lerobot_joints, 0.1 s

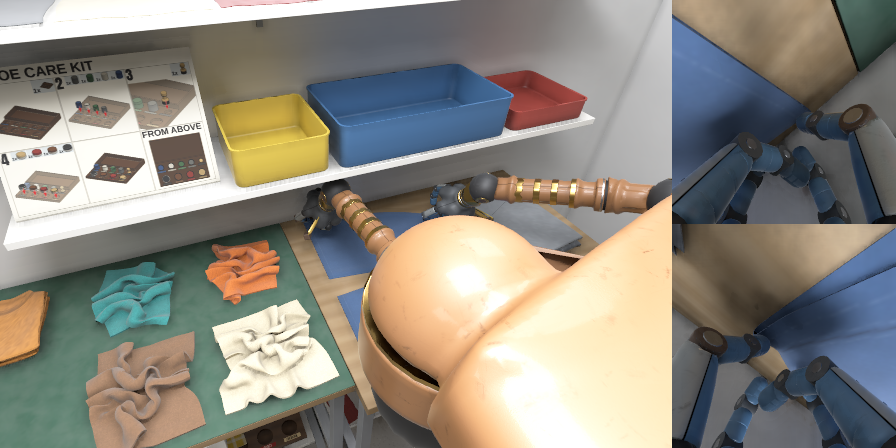R joints 54 68 -105 91 33 -51 -32, 854 -312 32, 63 0 -78, 0 100 0, 51, tips 0 -35 179, -20 0 142, 0 35 179, -42 0 179. L joints -39 50 58 59 -34 -52 -101, 978 74 29, 63 0 -78, 1 100 0, 46, tips 0 33 179, -20 0 142, 0 -33 179, -27 0 179. Torso joints 366. Base. Camera -88 411 920, 72 -27 -64, -35 -94 1
{"right_j1.pos": 54.2, "right_j2.pos": 68.1, "right_j3.pos": -104.9, "right_j4.pos": 91.3, "right_j5.pos": 33.4, "right_j6.pos": -51.1, "right_j7.pos": -31.8, "right_grip.pos": 26, "right_thumb_x.pos": 0.0, "right_thumb_y.pos": -35.0, "right_thumb_z.pos": 178.8, "right_index_x.pos": -20.4, "right_index_y.pos": 0.0, "right_index_z.pos": 142.1, "right_middle_x.pos": 0.0, "right_middle_y.pos": 35.2, "right_middle_z.pos": 178.7, "right_ring_x.pos": -42.0, "right_ring_y.pos": 0.0, "right_ring_z.pos": 179.2, "left_j1.pos": -38.8, "left_j2.pos": 50.3, "left_j3.pos": 58.3, "left_j4.pos": 59.3, "left_j5.pos": -34.2, "left_j6.pos": -52.4, "left_j7.pos": -100.9, "left_grip.pos": 24, "left_thumb_x.pos": 0.0, "left_thumb_y.pos": 32.8, "left_thumb_z.pos": 178.5, "left_index_x.pos": -20.5, "left_index_y.pos": 0.0, "left_index_z.pos": 142.1, "left_middle_x.pos": 0.0, "left_middle_y.pos": -32.7, "left_middle_z.pos": 178.7, "left_ring_x.pos": -27.5, "left_ring_y.pos": 0.0, "left_ring_z.pos": 178.9, "t1.pos": 365.8, "forward.pos": 0.0, "left.pos": 0.0, "turn_left.pos": 0.0}

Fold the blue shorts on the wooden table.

{"right_j1.pos": 54.2, "right_j2.pos": 67.9, "right_j3.pos": -105.0, "right_j4.pos": 91.1, "right_j5.pos": 33.3, "right_j6.pos": -50.9, "right_j7.pos": -31.8, "right_grip.pos": 26, "right_thumb_x.pos": 0.0, "right_thumb_y.pos": -35.3, "right_thumb_z.pos": 178.8, "right_index_x.pos": -20.3, "right_index_y.pos": 0.0, "right_index_z.pos": 142.3, "right_middle_x.pos": 0.0, "right_middle_y.pos": 35.1, "right_middle_z.pos": 178.7, "right_ring_x.pos": -41.8, "right_ring_y.pos": 0.0, "right_ring_z.pos": 179.2, "left_j1.pos": -38.7, "left_j2.pos": 50.2, "left_j3.pos": 58.3, "left_j4.pos": 59.2, "left_j5.pos": -34.1, "left_j6.pos": -52.2, "left_j7.pos": -100.9, "left_grip.pos": 24, "left_thumb_x.pos": 0.0, "left_thumb_y.pos": 32.7, "left_thumb_z.pos": 178.5, "left_index_x.pos": -20.6, "left_index_y.pos": 0.0, "left_index_z.pos": 142.1, "left_middle_x.pos": 0.0, "left_middle_y.pos": -32.6, "left_middle_z.pos": 178.7, "left_ring_x.pos": -27.6, "left_ring_y.pos": 0.0, "left_ring_z.pos": 178.7, "t1.pos": 365.8, "forward.pos": 0.0, "left.pos": 0.0, "turn_left.pos": 0.0}
